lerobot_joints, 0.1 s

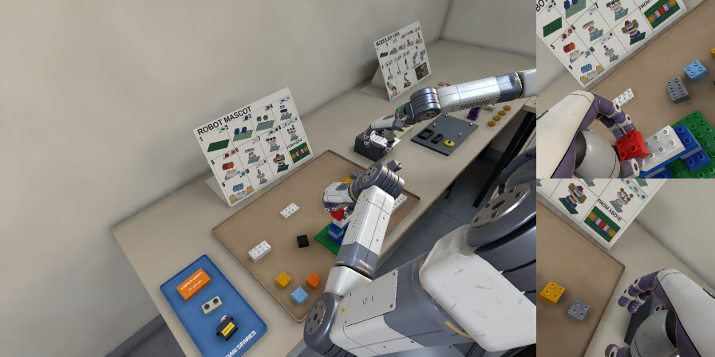R joints 30 64 -57 111 29 -52 56, 504 -312 143, 0 0 -100, 100 0 0, 48, tips 15 15 124, 24 78 126, 7 78 125, -10 40 66, -22 39 60. L joints 22 15 -64 110 -8 -91 66, 427 -6 121, 1 0 -100, -100 -3 -1, 26, tips 15 -26 124, 24 -67 125, 6 -67 125, -10 -43 56, -22 -41 51. Torso joints 805. Base. Camera 114 481 784, 58 -45 -68, -66 -74 -8
{"right_j1.pos": 30.3, "right_j2.pos": 64.2, "right_j3.pos": -57.3, "right_j4.pos": 110.7, "right_j5.pos": 29.4, "right_j6.pos": -52.4, "right_j7.pos": 56.5, "right_grip.pos": 50, "right_thumb_x.pos": 14.8, "right_thumb_y.pos": 15.2, "right_thumb_z.pos": 124.3, "right_index_x.pos": 23.6, "right_index_y.pos": 78.2, "right_index_z.pos": 125.5, "right_middle_x.pos": 6.5, "right_middle_y.pos": 78.3, "right_middle_z.pos": 124.9, "right_ring_x.pos": -9.9, "right_ring_y.pos": 40.2, "right_ring_z.pos": 66.0, "right_little_x.pos": -21.5, "right_little_y.pos": 39.2, "right_little_z.pos": 59.7, "left_j1.pos": 21.9, "left_j2.pos": 15.2, "left_j3.pos": -64.1, "left_j4.pos": 110.1, "left_j5.pos": -7.9, "left_j6.pos": -90.9, "left_j7.pos": 66.3, "left_grip.pos": 27, "left_thumb_x.pos": 14.8, "left_thumb_y.pos": -26.2, "left_thumb_z.pos": 123.9, "left_index_x.pos": 23.9, "left_index_y.pos": -66.7, "left_index_z.pos": 125.2, "left_middle_x.pos": 5.9, "left_middle_y.pos": -66.9, "left_middle_z.pos": 124.7, "left_ring_x.pos": -10.0, "left_ring_y.pos": -43.5, "left_ring_z.pos": 56.2, "left_little_x.pos": -21.6, "left_little_y.pos": -41.4, "left_little_z.pos": 51.1, "t1.pos": 804.9, "forward.pos": 0.0, "left.pos": 0.0, "turn_left.pos": 0.0}

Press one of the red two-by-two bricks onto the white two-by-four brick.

{"right_j1.pos": 30.3, "right_j2.pos": 64.2, "right_j3.pos": -57.3, "right_j4.pos": 110.7, "right_j5.pos": 29.4, "right_j6.pos": -52.4, "right_j7.pos": 56.5, "right_grip.pos": 50, "right_thumb_x.pos": 14.8, "right_thumb_y.pos": 15.4, "right_thumb_z.pos": 124.3, "right_index_x.pos": 23.7, "right_index_y.pos": 78.6, "right_index_z.pos": 124.8, "right_middle_x.pos": 6.5, "right_middle_y.pos": 78.2, "right_middle_z.pos": 124.9, "right_ring_x.pos": -10.0, "right_ring_y.pos": 40.2, "right_ring_z.pos": 65.8, "right_little_x.pos": -20.9, "right_little_y.pos": 39.4, "right_little_z.pos": 59.2, "left_j1.pos": 21.5, "left_j2.pos": 14.6, "left_j3.pos": -64.6, "left_j4.pos": 109.6, "left_j5.pos": -8.6, "left_j6.pos": -90.8, "left_j7.pos": 66.7, "left_grip.pos": 12, "left_thumb_x.pos": 17.9, "left_thumb_y.pos": -54.9, "left_thumb_z.pos": 113.1, "left_index_x.pos": 21.8, "left_index_y.pos": -51.1, "left_index_z.pos": 120.3, "left_middle_x.pos": 5.6, "left_middle_y.pos": -54.0, "left_middle_z.pos": 119.7, "left_ring_x.pos": -10.3, "left_ring_y.pos": -42.9, "left_ring_z.pos": 56.0, "left_little_x.pos": -21.2, "left_little_y.pos": -41.4, "left_little_z.pos": 51.0, "t1.pos": 805.0, "forward.pos": 0.0, "left.pos": -0.2, "turn_left.pos": 0.0}
